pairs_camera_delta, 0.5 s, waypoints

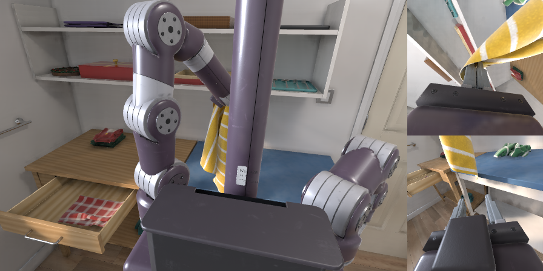R 270 364 879, -52 -21 83, 85 -23 47, 47. L 70 -162 843, 2 -18 98, -61 77 16, 7. Base. Camera 1537, 1 -91 -42

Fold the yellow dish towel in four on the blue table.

R: position x=-10 y=-9 z=-7 rotation rx=+0.7 ry=+0.7 rz=+0.4 | L: position x=-18 y=+3 z=-4 rotation rx=-5.4 ry=-15.7 rz=-9.0 grip=+1
